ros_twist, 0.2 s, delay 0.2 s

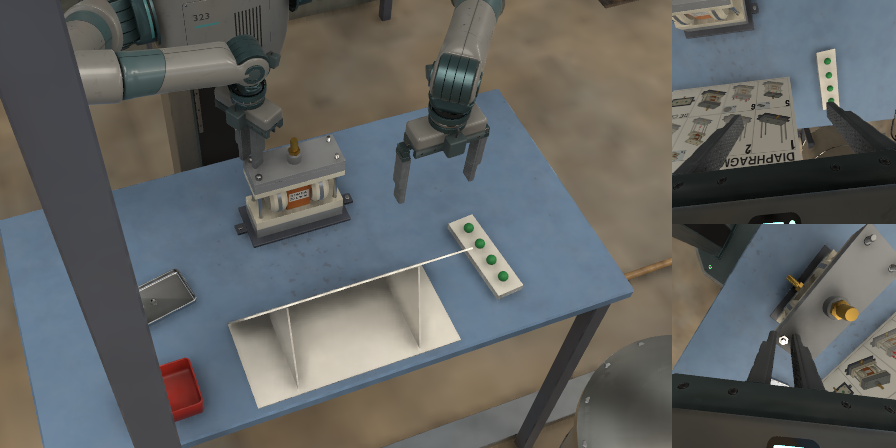R 432 -61 1079, -1 0 -100, 88 48 -1, 22. L 700 195 1191, 0 0 -100, 0 100 0, 128. Base. Camera 1532 -394 2420, -53 26 -81, 39 92 3

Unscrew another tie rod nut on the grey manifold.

right_twist: {linear: {x: -0.002, y: 0.003, z: 0.000}, angular: {x: 0.00, y: 0.00, z: 0.00}}
right_gripper: {position: 0.006}
left_twist: {linear: {x: 0.000, y: 0.000, z: 0.000}, angular: {x: 0.00, y: 0.00, z: 0.00}}
left_gripper: {position: 0.128}
cmd_vel: {linear: {x: 0.000, y: 0.000}, angular: {z: 0.00}}
